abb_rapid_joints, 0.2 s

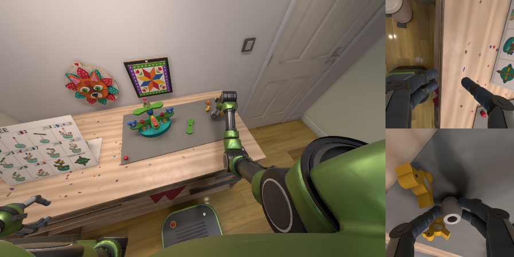R joints 15 28 86 1 -72 -153, 693 -338 36, 15 27 -95, -82 57 3, 29, tips 0 -22 145, 12 23 146, -12 24 146. L joints 75 4 134 56 -107 137, 294 529 121, 26 -1 -97, 97 -3 26, 39, tips 0 29 146, 12 -27 146, -12 -27 146. Torso joints 571. Base. Camera 105 -19 718, 58 -16 -80, -26 -97 0
T_ROB_R: MoveAbsJ [14.8,27.7,86.0,0.6,-72.1,-153.1], vmax, fine, tool0;
T_ROB_R: g_MoveTo 28.8;
T_ROB_R: Set_thumb [0.0,-22.5,145.3];
T_ROB_R: Set_index [11.5,23.2,146.4];
T_ROB_R: Set_middle [-11.5,23.6,146.4];
T_ROB_L: MoveAbsJ [74.5,4.3,133.5,56.3,-107.1,137.1], vmax, fine, tool0;
T_ROB_L: g_MoveTo 39.0;
T_ROB_L: Set_thumb [0.0,28.8,145.7];
T_ROB_L: Set_index [11.5,-27.3,146.3];
T_ROB_L: Set_middle [-11.5,-27.3,146.5];
Set_torso [570.6];
Set_base [0.0,0.0,0.0];

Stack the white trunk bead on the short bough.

T_ROB_R: MoveAbsJ [14.8,27.9,86.4,0.5,-72.6,-153.1], vmax, fine, tool0;
T_ROB_R: g_MoveTo 14.0;
T_ROB_R: Set_thumb [0.0,-17.5,143.9];
T_ROB_R: Set_index [11.5,20.3,146.2];
T_ROB_R: Set_middle [-11.5,19.6,145.5];
T_ROB_L: Set_thumb [0.0,28.6,145.0];
T_ROB_L: Set_index [11.5,-27.3,146.2];
T_ROB_L: Set_middle [-11.5,-27.4,146.4];
